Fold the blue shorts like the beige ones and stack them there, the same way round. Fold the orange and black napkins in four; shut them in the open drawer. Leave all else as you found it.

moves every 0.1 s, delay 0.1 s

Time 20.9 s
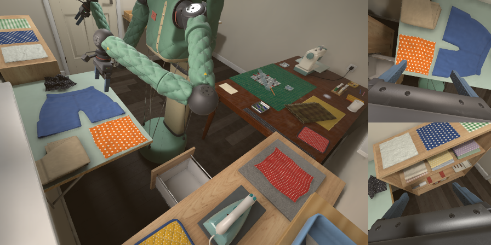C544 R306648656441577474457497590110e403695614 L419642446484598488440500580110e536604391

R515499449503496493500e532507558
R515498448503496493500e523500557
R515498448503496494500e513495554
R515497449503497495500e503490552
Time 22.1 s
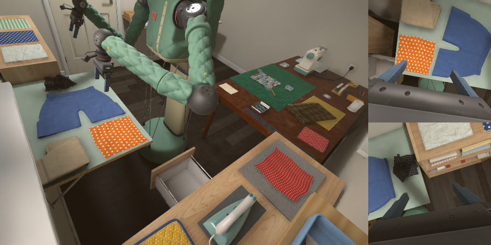C544 R325647592467592481445497583110e403683674 L419642446484598488439500580110e536604391

R515494450502498496500e448468500
R516493449502498496500e446468492
R516493449501498496500e447470484
R515492449501497496500e448471477
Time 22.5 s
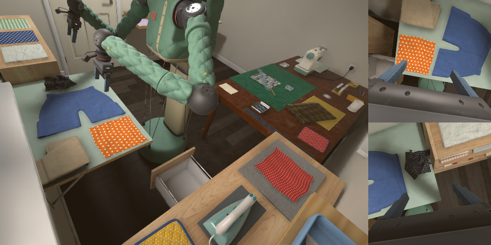C544 R332646571473595484443498582110e382670676 L419642446484598488439500580110e536604391

R515492448501497496500e449471470
R516491448501498496500e452473464
R515491449501498496500e457475460
R515491452501498496500e461475460
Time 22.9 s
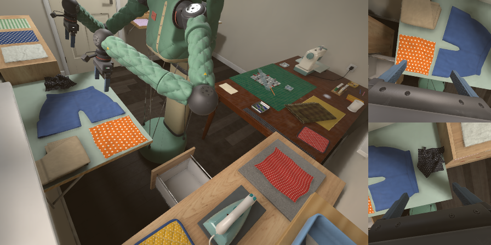C544 R338644550480597487440498580110e363658666 L419642446484598488440500580110e536604391

R512492461501498497500e469477467
R508493474500499498500e479483477
R503494488499499499500e489491488
hold
